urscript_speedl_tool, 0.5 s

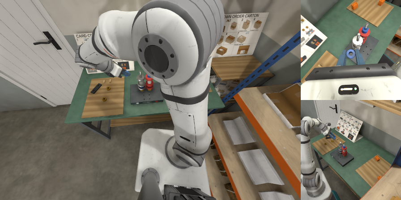R -139 408 440, 45 77 46, 72 -1 -69, 27. Base. Camera 646, 0 85 53, 100 0 0

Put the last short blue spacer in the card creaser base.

speedl(in_tool([0.104, 0.056, 0.064, 0.00, 0.00, 0.00]), a=5)
rq_move(253)
set_base([0.000, 0.000, 0.000])
